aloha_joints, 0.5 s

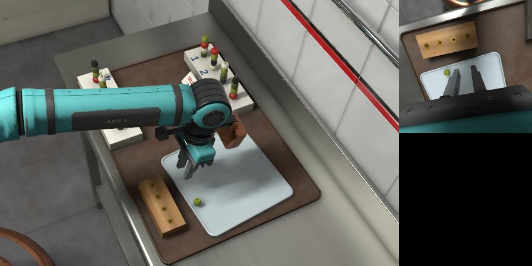R joints 29 6 92 -3 94 -14, 595 -309 85, -20 6 -98, 26 96 0, 25. Camera 109 -810 1132, 44 42 -79, 74 -67 5
[0.508, 0.109, 1.598, -0.046, 1.637, -0.240, 0.22]

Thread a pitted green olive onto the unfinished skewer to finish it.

[0.591, 0.152, 1.594, -0.069, 1.589, -0.320, 0.22]
